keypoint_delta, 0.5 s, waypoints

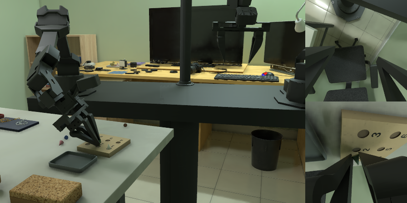R -144 270 657, 64 76 -4, 4 1 100, 11. L 242 86 807, -2 100 6, 99 2 -17, 66. Camera 300, 0 25 97, 100 2 0

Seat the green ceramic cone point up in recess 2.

R500504503500500506500500498 L499500500500500500500500500
